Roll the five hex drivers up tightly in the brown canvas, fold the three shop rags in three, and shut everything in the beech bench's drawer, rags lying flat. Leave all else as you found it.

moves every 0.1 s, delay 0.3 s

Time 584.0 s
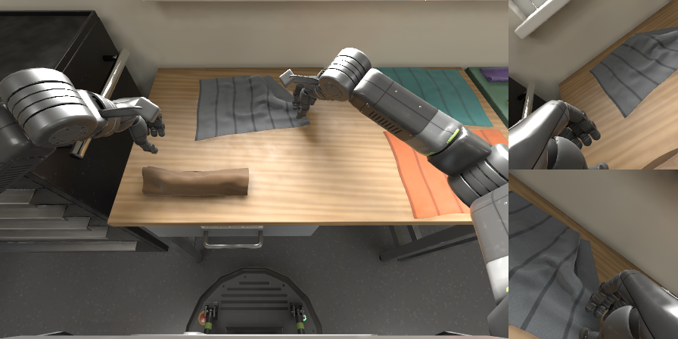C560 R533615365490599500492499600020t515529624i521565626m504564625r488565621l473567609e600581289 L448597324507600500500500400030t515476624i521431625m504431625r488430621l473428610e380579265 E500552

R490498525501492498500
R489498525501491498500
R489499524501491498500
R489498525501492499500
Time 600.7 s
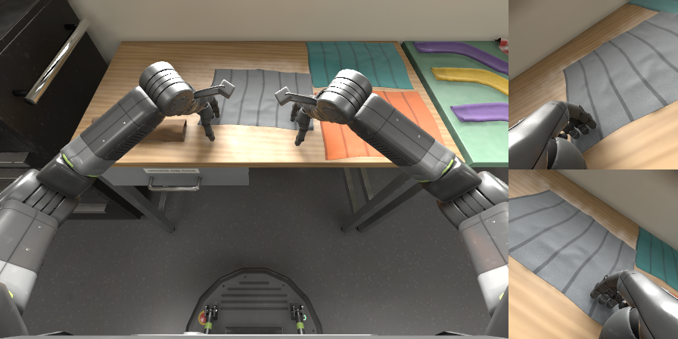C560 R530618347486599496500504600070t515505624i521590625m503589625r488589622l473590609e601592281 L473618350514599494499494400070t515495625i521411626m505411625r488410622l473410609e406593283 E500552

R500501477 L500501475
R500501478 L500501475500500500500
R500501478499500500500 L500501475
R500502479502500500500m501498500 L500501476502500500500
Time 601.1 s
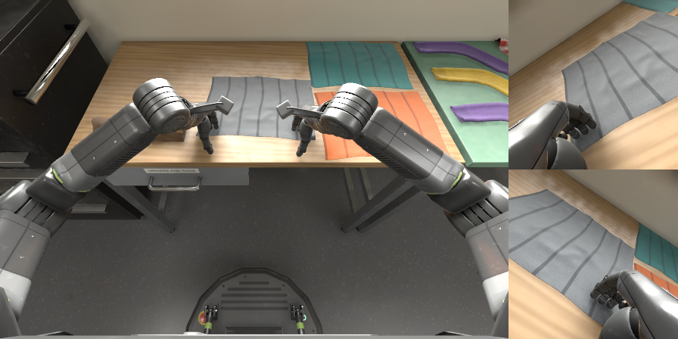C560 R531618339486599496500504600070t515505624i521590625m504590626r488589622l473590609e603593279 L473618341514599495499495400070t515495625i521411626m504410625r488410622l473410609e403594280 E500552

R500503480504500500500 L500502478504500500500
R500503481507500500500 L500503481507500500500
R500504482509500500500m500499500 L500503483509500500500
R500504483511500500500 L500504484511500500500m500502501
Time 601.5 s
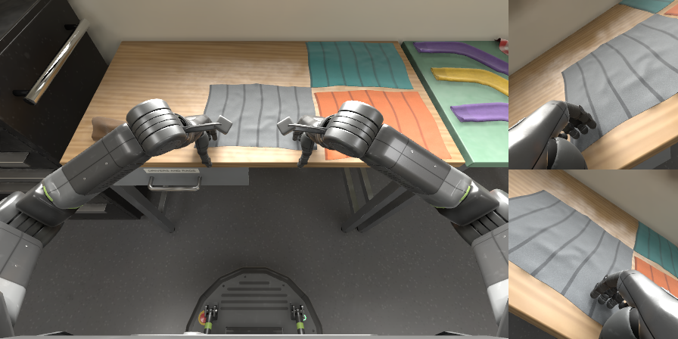C560 R531618330486599499500501600070t515505624i521590625m504589625r488589622l473590609e606595274 L473618330514599499500499400070t515495625i521411626m504410625r488410622l473410609e399597274 E500552

R500505484512500500500 L500504484512500500500
R500505484512500500500m499500500 L500504484512500500500
R500505484511500500500 L500505485512500500500
R500504486510500500500 L500505487511500500500
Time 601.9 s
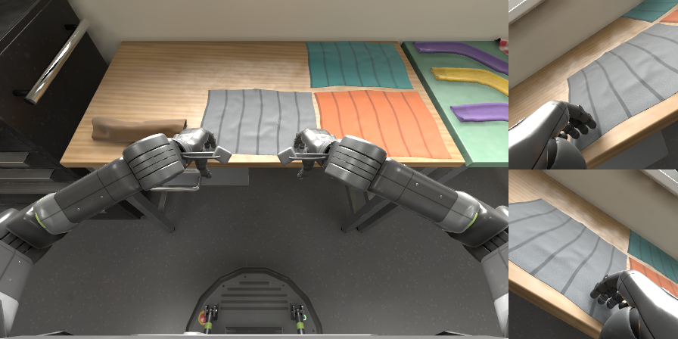C560 R531620325487598513500487599070t515505624i521590625m505589625r488589622l473590609e609597269 L473620325514598512500512401070t515495625i521411626m504410626r488410622l473410609e396599268 E500552

R499504489509500500500 L500504489509500500500m500501499
R499504492507500500500 L501503492506500500500
R500503495504500500500 L501502496504500500500
L500501498m500499500
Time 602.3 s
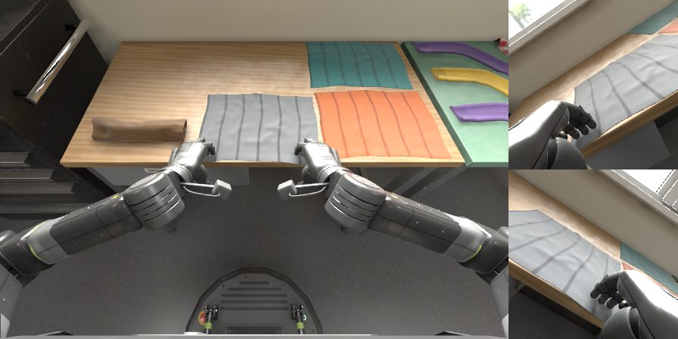C560 R530622319487594530500470595070t515504624i521590625m504590625r488589622l473590609e612601259 L473622319514594530500530405070t515495625i521411626m504411626r488410622l473410609e392603258 E500552

R500501499
Rm500497500
hold
hold
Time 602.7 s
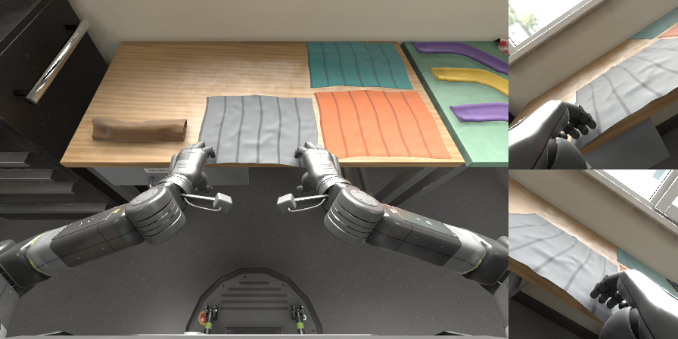C560 R530622318487593534500466594071t515504624i521590625m504591625r488589622l473590609e612602257 L473622318514593533500534406070t515495625i521411626m504410625r488410622l473410609e392603256 E500552

R500500501 L500499502
R500498502m500496500 L500497503
R500497504 L500496506
R500497505 L500496508
R499499504 L500499507
R499501503m500502500 L500502505
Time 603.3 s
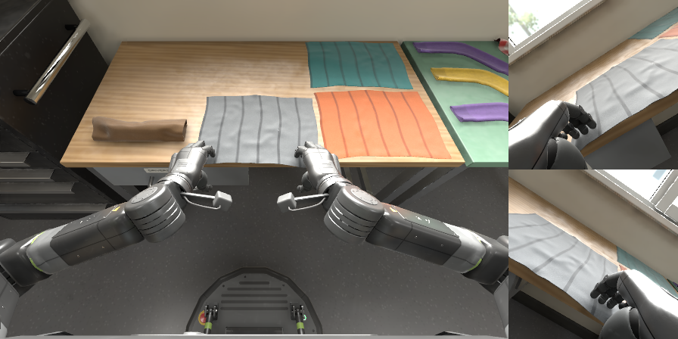C560 R531622319487593533500466594070t515504624i521590625m504589625r488589622l473590609e612602257 L473622319514593533500533406070t515495625i521411626m504410625r488410622l473410609e392603257 E500552

R500502502 L500503503
R501503501 L500502501
Rm500501500
hold
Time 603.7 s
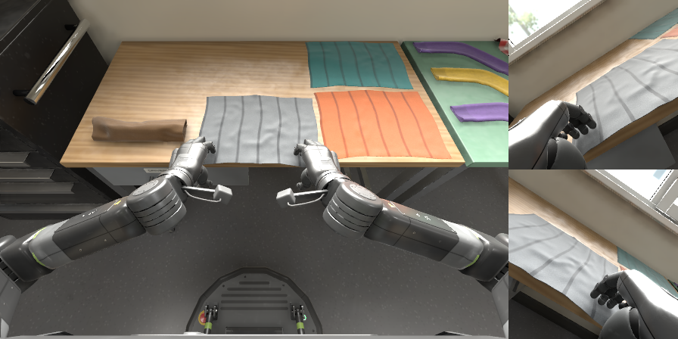C560 R530622320487593533500466594070t515505624i521590625m504588625r488589622l473590609e612602258 L473622322514593533500533406070t515495625i521411626m504410625r488410622l473410609e393603258 E500552

hold
R500501500
Rm500500501
L500500501m500501500
Rm500499501 L500501501
L500501501
hold
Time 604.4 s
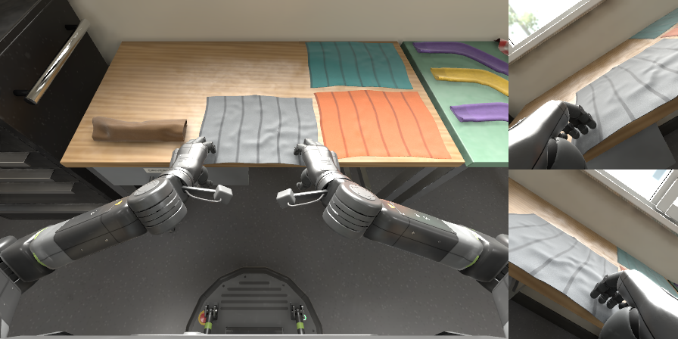C560 R530622321487593534500466594071t515505624i521590625m504591625r488589622l473590609e612602258 L473622322514593533500534406070t515495625i521411626m504410625r488410622l473410609e393603258 E500552

hold
Rm500498500
R500502500 Lm500500501
L500501500
R500502499 L500502499
R500502498 L500502497
R500502496m500497501 L500502495
R501502496 L500501494
R501502495 L500501493m500504500
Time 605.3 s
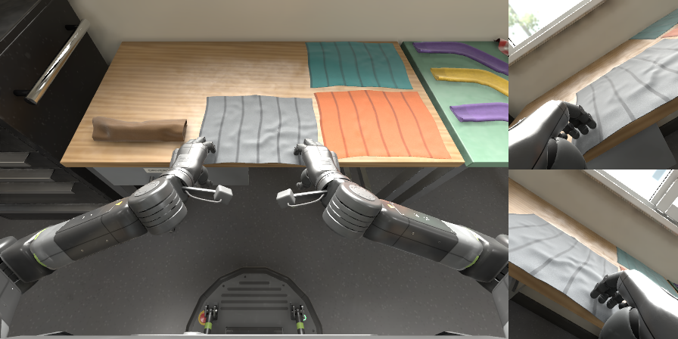C560 R530622321487593534500466594071t515505624i521590625m504591625r488589622l473590609e612602258 L473622322514593534500534406070t515495625i521411626m504410625r488410622l473410609e393603258 E500552

Rm499494500 L500501493m500505500
R500502496 L500501495m500506500
Rm499493499 L499502497
L500502498m500506500
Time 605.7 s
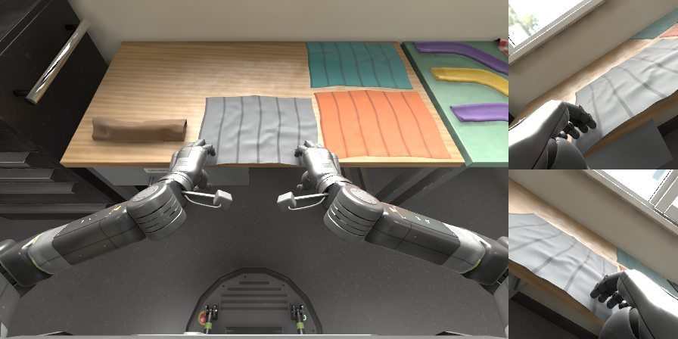C560 R531622319486593534500465594072t515505624i521590625m504592626r488589622l473590609e612602257 L473623320514593534500534406071t515495625i521411626m504407626r488410622l473410609e393604256 E500552

Rm500493500
Lm499507500
hold
R500503499501500500500t500502500i500498500m500498500r500496500l499497500 L500502499501500500500m500501500r500502500l500501500
R500504499505500500500t500508500i500496500m500497500r500495500l499496500 L500504500505500500500t500494500i500503500m500502500r500504500l500503500
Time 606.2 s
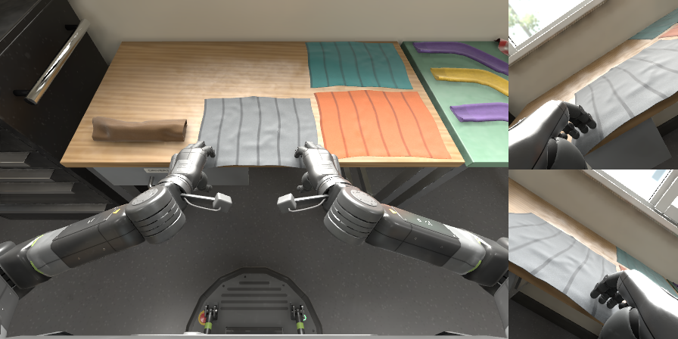C560 R531622319487593534500465594070t515505624i521590625m504590625r488589622l473590609e612602257 L473623319514593534500534406071t515495625i521411626m504408626r488410622l473410609e392604256 E500552

R500505500508500500500t500514500i500493500m500496500r500495500l500497500 L499504500508500500500t500488500i500506500m500503500
R500504501509500500500t501521498i500489500m500492500r500496500l500499499 L500504501509500500500t501481499i499510500m500505500r500503500l499500499
R500504501509500501500t499498500i500498500m500498500r500498500l499505498 L500504501509500500500t500484499i499509500m500507500r500505500l499500499
R500504501509500500500t499498500i500499500r500498500l499503498 L500504501510500500500t499507500i500499500r500501500
R500504501509500500500t499495500m501500500 L500504501510500500500t499511501i501500500m500504500r500502500l499497498
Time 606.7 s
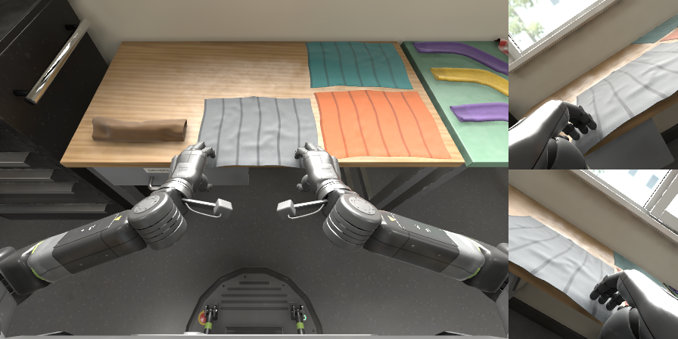C560 R531623319487589543500457590056t516515624i521584625m504589625r488585622l473583611e613603253 L473623319514590542500542409059t515487625i521415626m504410626r488413622l473416611e392605252 E500552

R500503502510500500500t500499500m500498500l499502499 L500503502509500500500t500509500m500505500l499497498
R500503502510500500500t500498500i500498500m500495500r500497500l499504498 L500502502509500500500t500500499i500503500m500507500r500504500l499499498
R500502502510500500500m500495500l499504498 L500502502510500500500t500498500m500507500r500503500
R500502502510500500500t500501500i500496500m500495500r500496500l499499498 L500503501510500500500t500497500i500504500r500504500l500497498
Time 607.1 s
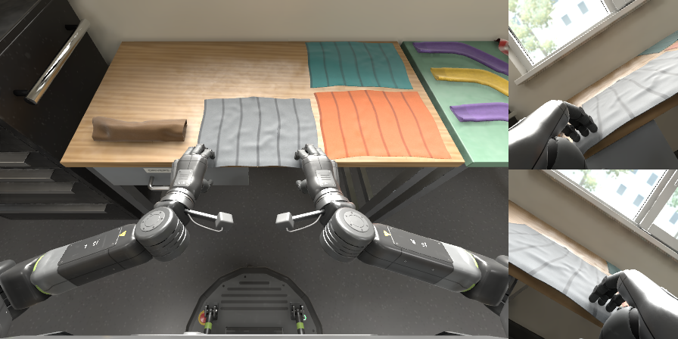C560 R530624320486584553500446584053t515516624i521582625m504587625r488583622l474582611e613605250 L473624320514583553499554416055t515486625i521417626m504415626r488416622l473419611e391606248 E500552

R500502502510500500500m500495500l499498498e500501495 L500503501510500499500t500496500i500502500m500501500r500505500l500502499e499501494
R500502502510500500500t500503500i500496500m500495500r500496500l499496498 L500502502509500499500t500490499i500504499m500503499r500505500l500506500
R500501502509500500500t500503500m500495500l500499499 L500501503509500500500t500499500i500503500r500502500l500501500
R499501502509500501500t500505500i500497500m500499500r500495500l500496500 L500501502510500500500t500498500i500504500m500505500r500503500l500503500
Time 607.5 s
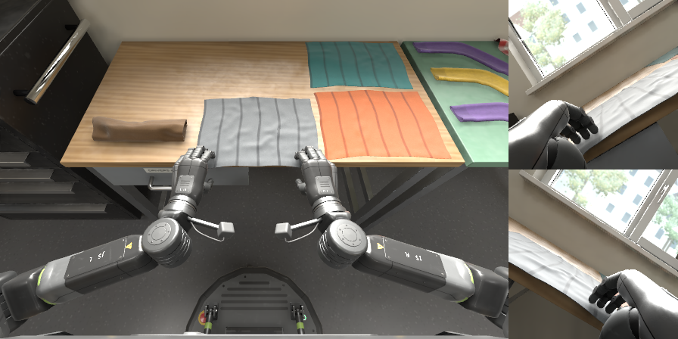C560 R531625321487574566500433574050t515515624i521579625m504581625r488579622l473581611e613606245 L473625321514574566500567426050t515485624i521421626m504420626r488421622l473417609e392608244 E500552

R500501502510500501500t500501500m500498500r500498500l500497500 L500501501510501500500t500501500i499500500m500500501r500503500l500504500
R500501502510500500500t500504500i500496500m500495500r500496500l500496500 L500501502510500500500t500493500i500503500m500501500r500504500l500505500
R500501502510500500500 L500501502510500500500t500499500m500503500r500502500l500501500
R500501502510500500500t500504500i500496500m500495500r500496500l500497500 L500501502510500500500t500497500i500505500m500506500r500504500l500503500
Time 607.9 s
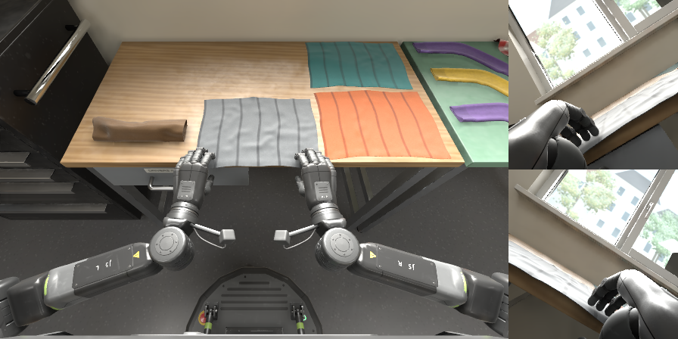C560 R531625322486565575500424565043t515519624i521575625m504577625r488575622l473578609e612607244 L473625323514565575500576434042t515481624i521425625m504423625r488424622l473421609e392609242 E500552

R500501502509500500500t500501500i500499500m500499500r500495500l500495500 L500500502510500500500i500504500m500505500l500503500
R500500501507500500500t500507499i500496499m500498499r500495500l500495500 L500499501508500499500t500497500i500505500m500505500r500505500l500504500
R500498500t500503500i500496500m500495500r500497500l500497500 L500498500t500497500m500505500l500504500
R500496500501500500500t500503500i500496500r500495499l500497500 L500496499t500497500i500505500m500505500r500505500l500505500
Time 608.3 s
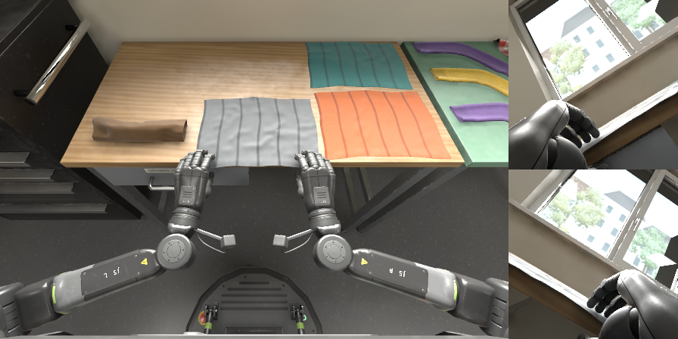C560 R531625324486551585500414552034t515523624i521571625m504572625r488571622l472573609e610609242 L473625324514552585499585448034t515477624i521429625m504427626r488429622l472426609e394611240 E500552

R500496499t500502500i500496500m500496500 L500496499t500497500m500505500
R500496499t500503500i500496500m500495500r500495500l500496500 L500497499t500497500i500505500m500505500r500504500l500505500
R500497499t500503500i500496500m500495500 L500497499t500496500m500504500r500503500
R500497499t500503500i500496500m500495500r500496500l500495500 L499497499t500496500i500504500m500505500r500504500l500505500
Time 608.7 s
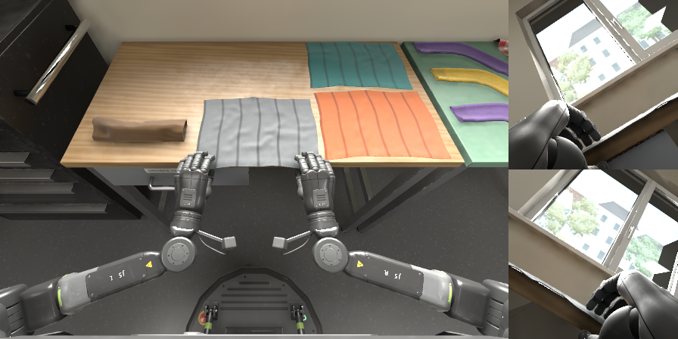C560 R531624324486547587500412548027t515526624i521567625m504568625r488567622l472569609e610610242 L473624324514547587500588452026t515474624i521434625m504433626r488433622l472431609e394611240 E500552

R500497499t500503500i500496500m500496500 L499497499t500496500i500503500l500503500
R500497499t500503500i500496500m500495500r500495500l500495500 L500497499t500496500i500505500m500505499r500505500l500504500
R500497499t500503500i500496500m500496500 L500497498t500496500
R500497498t500503500i500495500m500494499r500495500l500495500 L500497498t500496500i500506500m500506500r500505500l500506500
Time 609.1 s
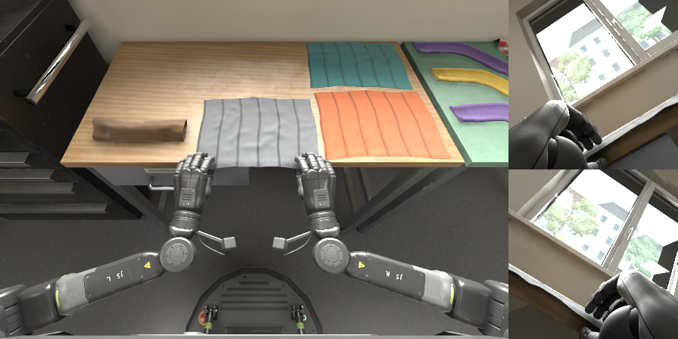C560 R530623323486547587500412548018t515530624i521562625m504563625r488562622l472564609e610610242 L473623323514547587500588452016t515470624i521439625m504438626r488438622l472436609e394610240 E500552

R500497498t500503500i500495500m500494499r500494500l500495500 L500497499t499496500i500506500r500505500l500506500
Rt500504500i500495500m500495500r500495500l501495500 Lt499496500i500506500m500505500r500505500l501506500
R501499500i500495500m500495500r500494500l501495500 L500499500t500496500i500507499m500506499r500506500l501506500
Rt499504501i500495500m500495500r500494500l500495500 Lt500495500i500507498m500506499r500506500l500506500
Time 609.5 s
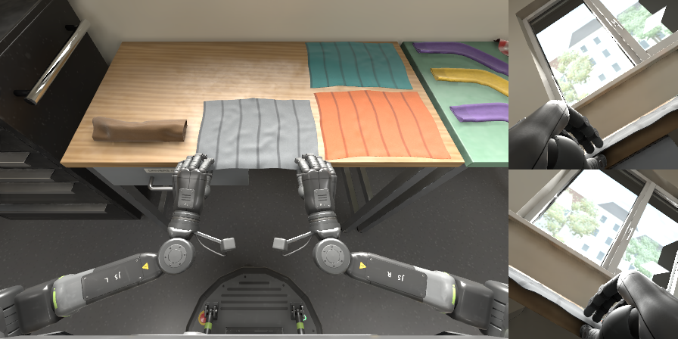C560 R530622322486547587500412548008t516534624i521556625m504556625r488556622l472557609e611609241 L473622322514547587500588452005t516465624i521445626m504444626r488444622l472443609e393610239 E500552

Rt499504500i500494498m500494499l500495500 Lt500494500m500506499
R500501501t500506500i500494498m500494499 Lt500492499i499503499r500504499
Rt500508500 Li499505499m500503499
Rt501511496m501496497 Lt502486495i499510496m501505497
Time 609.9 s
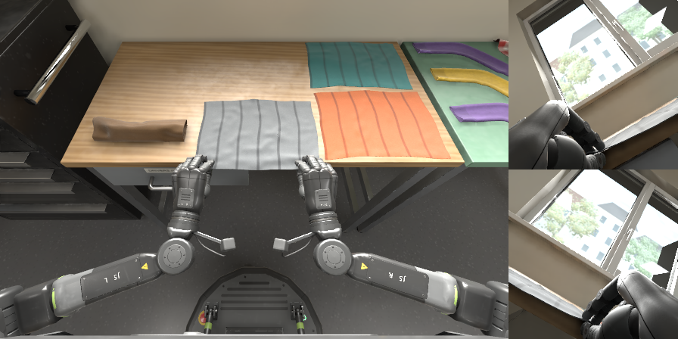C560 R531621322486547587500412547001t515536625i521552626m504552626r487550623l472551609e611609241 L473621322514547587500588453000t515463625i522448626m504449626r487450623l472450610e393610240 E500552

Rt502521492i499489496m501492496r500498499 L500502501t503478491i498514494m501508496
Rt503527488i498485494m501490495 Lt503474489i498515494m501508496
Rr501496498
hold
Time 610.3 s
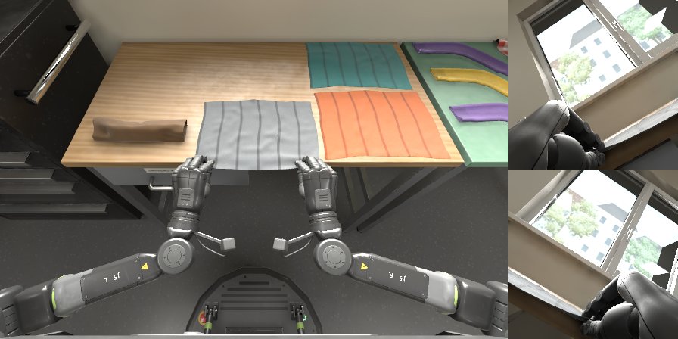C560 R531621322486547587500412547000t515538626i522552626m504551626r488549623l472549609e611609242 L473621322514547587500588453000t514462626i522449626m504450626r487451623l472452610e393610240 E500552

Lm500508496
hold
hold
hold
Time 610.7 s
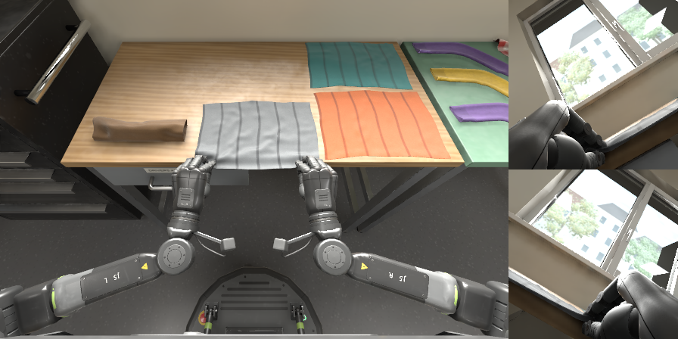C560 R531621322486547587500412547000t514539625i520551626m504551627r488548622l472549609e611609242 L473621322514547587500588453000t514461625i525451625m505450626r487452622l472452610e393610240 E500552

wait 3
R500501502498500500500 L500501502498500500500
R500497504493500500500e503496506 L499497504493500500500
R501492506488500501500 L499492506487500500500
R501488508485500501500 L499488508485500500500
R500486508484500500500 L500486508484500500500e497493517
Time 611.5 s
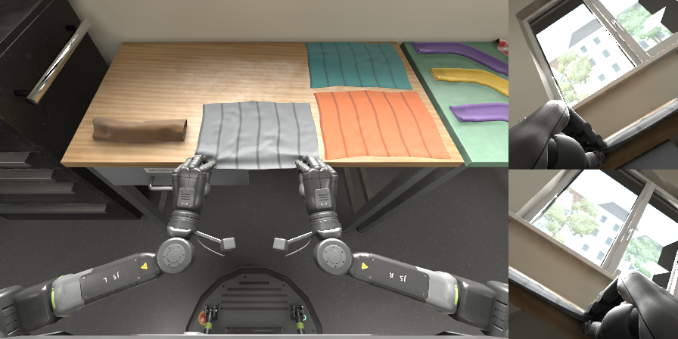C560 R531621322487548586500413549000t514539625i520551626m504551627r488547622l472549609e611609242 L473621323514548586500587451000t514461625i525452625m503451626r487452622l472452610e393610240 E500552

R500486509484500500500 L500486509484499500500t503475490i495511495
R501487510484500500500 L500487510484500500500m501506497
R501488511484500500500 L499488511484500500500t503478491
R500488512484500500500 L499488512484500500500t503480493i497510496
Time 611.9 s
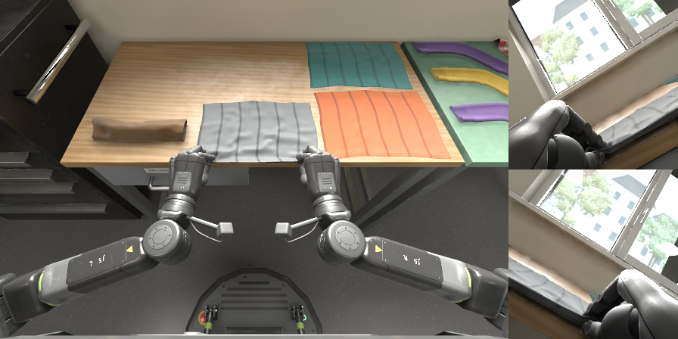C560 R531616325486568572501427569000t514539625i520551626m504551627r488545621l472549609e612606248 L473616325514568572500573431000t514461625i524451625m503451626r487453622l472452610e392607246 E500552

R500489514485500500500 L500489514485500500500t503479492i496512495
R500490515485500500500e496487529 L500490515485500501500t504477490i496514494
R501491516484500500500 L499491516484500501500t504476490i497515494m501507496
R501492517484500500500 L499492516484500500500m501508496e506486529
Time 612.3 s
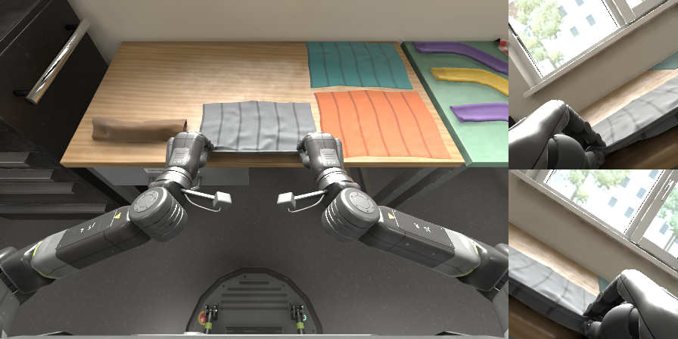C560 R531612329486581557501442582000t514539625i520551626m504550626r488545621l472549609e612604255 L473612329514581557500557418000t514460625i523450626m504451626r487453622l472452609e393605253 E500552

R500494517484500500500 L499494517484500500500e507486528
R501495517484500500500 L499495518484500500500e509487526
R501496518484500500500 L499497518484499500500e511489524
R501498518485500500500 L500498518485499500500e512489522
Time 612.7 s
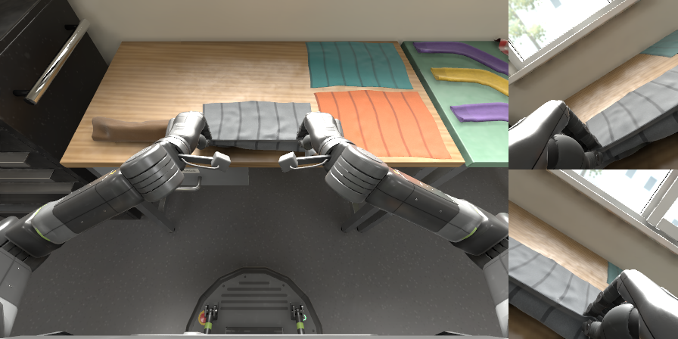C560 R531609336486593535501465594000t514539625i520551626m504550626r488545621l472549609e608597269 L473609336514593534499535406000t512460625i517449625m503451626r487453622l472452610e396599268 E500552

R501500517485500500500 L499500517485500500500e512490521
R501502517485500500500 L499502517485500500500e512491520
R501504517484500500500 L499504516484499500500
R501504516484500500500 L499504516484499500500
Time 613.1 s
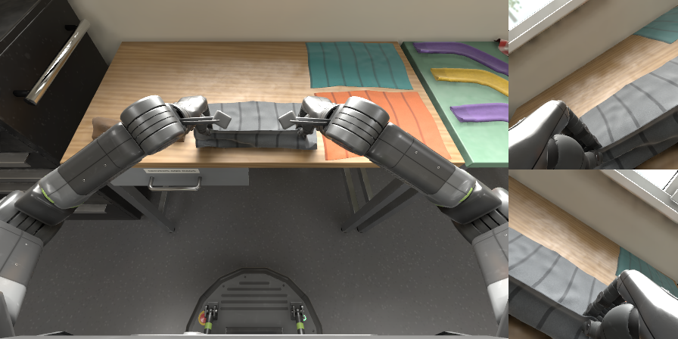C560 R531609342486598513500487599000t514539625i520551626m504549626r488545621l472549609e604593278 L473609343514598512500512401000t512460625i517449625m503451626r487453622l472452609e401595278 E500552

R501505514485501500500t503525490 L499505514485500500500
R501507513485501500500 L499507513485500500500
R501508512485500500500 L499508511485500500500
R501508511485500500500 L499508511485499501500
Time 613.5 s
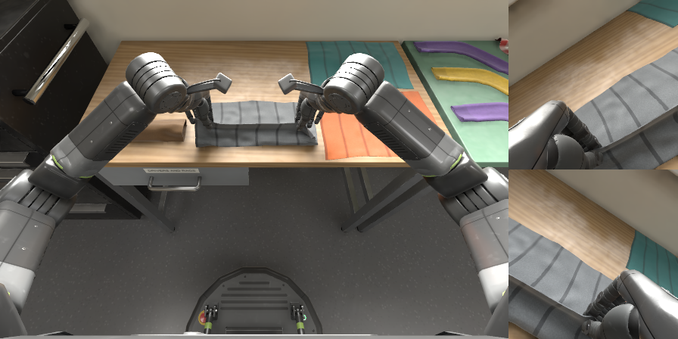C560 R531611348486598490500511599000t514539625i520551626m504549626r488545621l472549609e598589285 L473611348514598489500489401000t512460625i517449625m503450626r487453622l472452610e407591285 E500552

R501508509485500500500 L499509510485499501500
R501509508485500499500 L500509508485500500500
R501509507485500499500 L499509506485500500500
R500509506486501500500 L499508505486500500500
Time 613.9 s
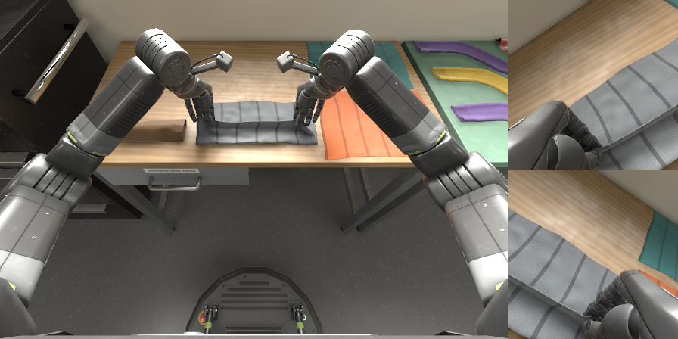C560 R531614352485593467500533594000t514539625i520551626m504549626r488545621l472549609e591586291 L473614352514593467500467406000t512460625i517449625m503450626r487453622l472452609e414588291 E500552

R500505503491501500500 L499505503491500501500
hold
Lt504479492i503514495m501507496
L500499498t505477491
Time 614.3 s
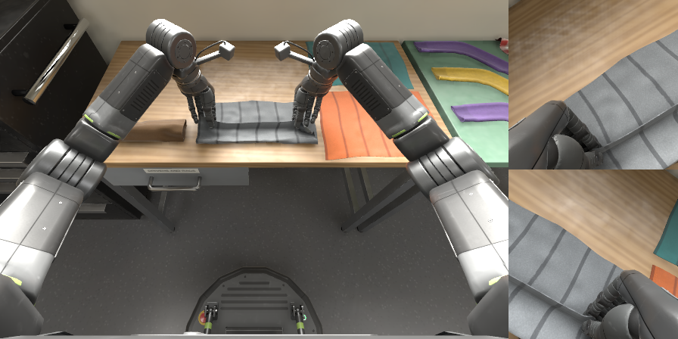C560 R531618354485586451500550587000t514539625i520551626m504549626r488545621l472549609e585584295 L473617354514586450500450413000t512460625i517449625m503450627r487453622l472452610e420585295 E500552

Lt504475490i500515494m501508496
Lt501480492i496511495m501505497
Lt500485495i494508497m501502499
L500499499t500487496i495507497
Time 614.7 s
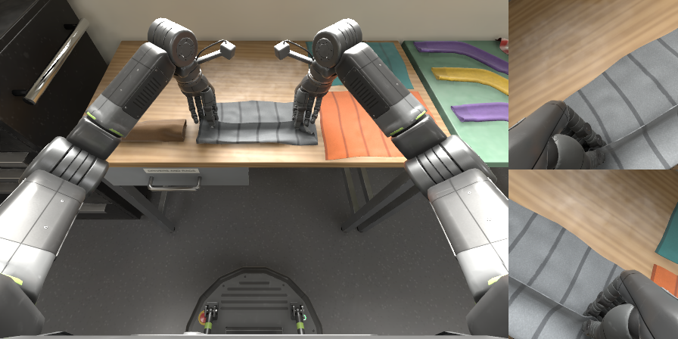C560 R531618354486585450501550586000t514539625i520552626m504549626r488545621l472549609e584584296 L473618354514585450500449414000t517460625i526451625m503454625r487453622l472452609e421585296 E500552

Lt501487496
hold
hold
R500498500 L500498500
R501497500t502520492i500488495m501494497r499502500l500502500 L500497500t501489497i498506498m500500499r500499500l500498500
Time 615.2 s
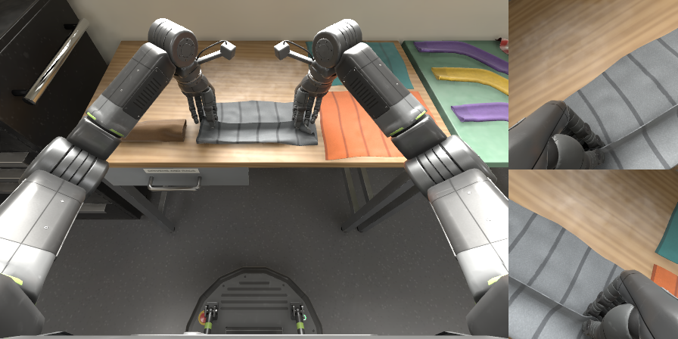C560 R531618354486585450501550586000t514539625i520552626m504549626r488545621l472549609e584584295 L473618354514585450500449414000t515460625i522450625m504453625r487453622l472452610e421585295 E500552

R500496500502500500500t501507497i501501500m500503499r499507500l499506500 L500497500502500500500t500498498i499499499m500494500r500493500l500494500
R500497499504500500500t500503499r499508501l500505500 L500497500504500500500t500498499m500496500r500495500l500496500
R500498498507500500500t500495499i500509500m500508499r500508500l500509500 L499498500507500500500t501504499i499494499m500491500r500493500l500490500
R501498498509500500500t500497500i500502499m500504500r500505501l500504500 L499498500509500500500t501499499i500495499m500496500r500497500l500496500
R500497499511500500500t500493500i500506498m500508500r500508501l501506500 L500498500511500500500t502505499i500487499m500492500r500493500l500493500
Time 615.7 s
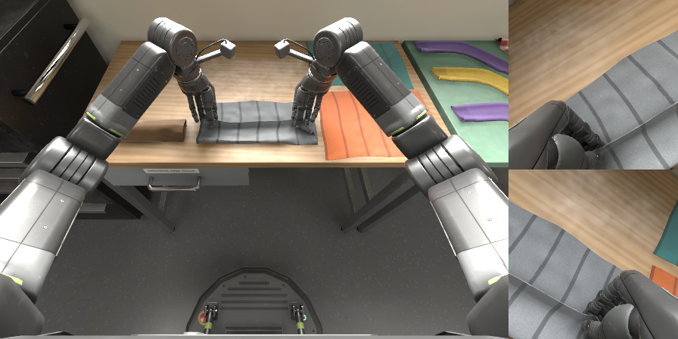C560 R531617354486586452501549587000t515540624i521554626m504551626r488549621l472552609e584583295 L473617354514586451500451413000t514461625i521449626m504449625r487449621l472448609e421585295 E500552

R500498501513500500500t500497500i500501499m500503500r500505501l500504500 L501498501513500499500t500503500i500494500m500498501r500496500l500498500
R500499503514500500500t500494500i500506500m500506500r500507500l500507500 L500499502514500500500t500508500i500493500m500493500r500492500l500493500
R500499504514499500500t500497500i500503500m500502500r500503500l500504500 L500499504515500500500t500504500i500499500m500496500r500495500
R500499505514500500500t500494500i500506500m500505500r500506500l500506500 L500500506514500500500t500506500i500495500m500494500r500493500l501493500
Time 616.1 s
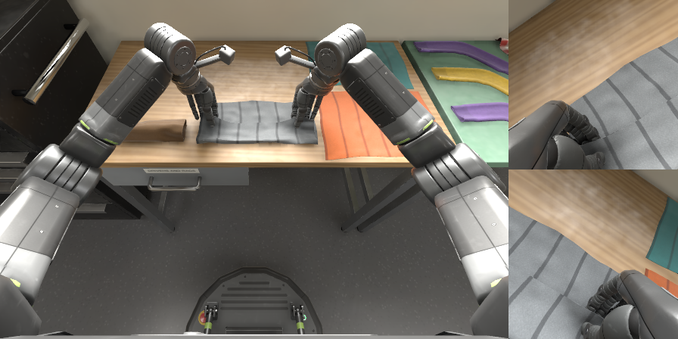C560 R531617355486592464501536593009t515535624i521559625m504559625r487558622l473559609e588586293 L473617355514592464500464407007t515463624i521440625m504442625r487443621l472440609e417587293 E500552

R500500506515500500500t500497500i500502500m500502500r500503500l500503500 L500500506514500500500i500498500m500497500r500497500l501497500
R500501506515500500500t500495500i500504500m500505500r500505500l500505500e510505490 L500501505514500500500t500505500i500496500m500496500r500496500l500496500
R500501505514500500500m500503500l500503500 L500501505514500500500
R500500504511500500500 L500500505511500500500
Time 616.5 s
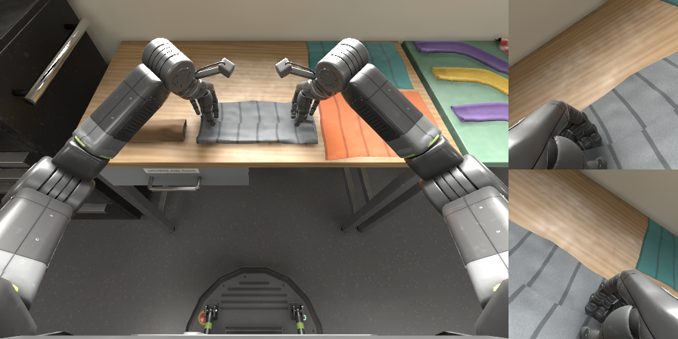C560 R531617358486598487500513599021t515529624i521565625m504564625r487565622l472567609e593589288 L473617359514598486500486401020t515471624i521435625m504435625r487435621l473433609e412591288 E500552

R500500504507500500500 L500500504508500500500
R500499506504500500500 L500500505
R500499507 L500499506e500497503
R499499507 L500498507
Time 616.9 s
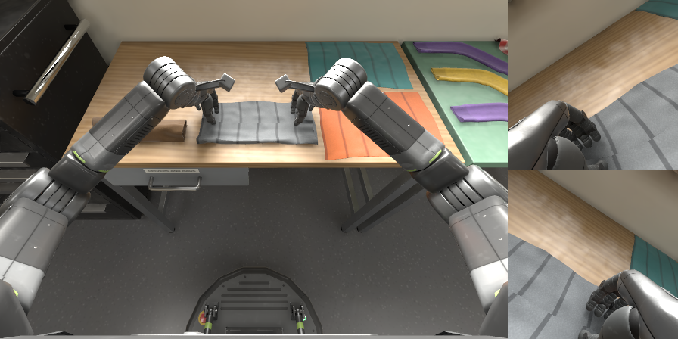C560 R531618361486599503500497600026t515526624i521567625m504567625r487568622l472570609e596591285 L473618362514599503500503400026t515474624i521433625m504433625r487432621l472430609e410594285 E500552

R499498506 L499498506
R500493504 L500494505
R501489502 L500488503
R500484498 L500484498
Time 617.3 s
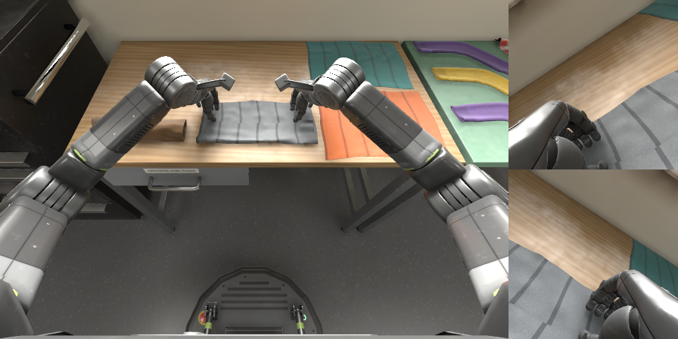C560 R531618365486599504500496600026t515526624i521567625m504567625r487568622l472570609e594591286 L473618365514599503500503400026t515474624i521433625m504433625r487432621l472430609e410592286 E500552

R500482494 L500483493
R500487494 L500488494
L500494497
hold
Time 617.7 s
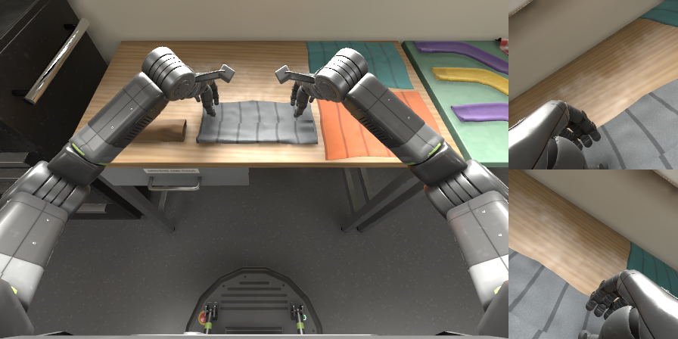C560 R531612364486599504500496600026t515526624i521567625m504567625r487568622l472570609e595589287 L473613365514599504500504400026t515474624i521433625m504433625r487432621l472430609e410590287 E500552

hold
hold
hold
hold
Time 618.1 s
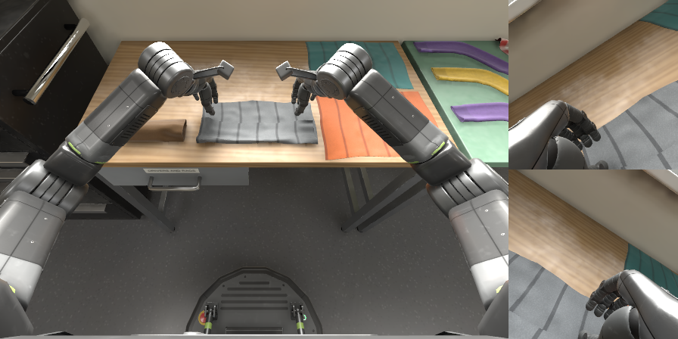C560 R531611364486599504500496600026t515526624i521567625m504567625r487568622l472570609e595589287 L473611364514599503500503400026t515474624i521433625m504433625r487432621l472430609e410590287 E500552

R499498499 L500498499
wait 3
R500499497t500494500i500506500m500506500r500506500l500506500 L500499496t500506500i500493500m500493500r500493500l500493500
R500499494t500488500i500512500m500512500r500511500l500511500 L500499494t500512500i500488500m500488500r500488500l500488500
R500500490499500500500t500484500i500516500m500516500r500515500l500516500 L500499490t500516500i500484500m500484500r500484500l500484500
R500500486498500500500t500484500i500516500m500516500r500516500l500515499 L501499486499500500500t500516500i500485500m500485500r500486500l501488500
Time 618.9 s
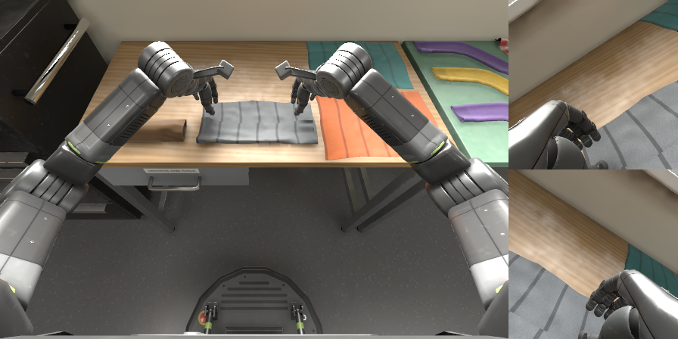C560 R531611364486599504500496600026t515526624i521567625m504567625r487568622l472570609e595589287 L473611364514599503500503400026t515474624i521433625m504433625r487432621l472430609e410590288 E500552

R500500483498500500500 L501500483498500500500m500490500r500490500
R499499483498500500500 L501500482498500500500l500496499
R499499483498500500500 L501500482498500500500l500497499
R500500482498500500500 L501500482498500500500
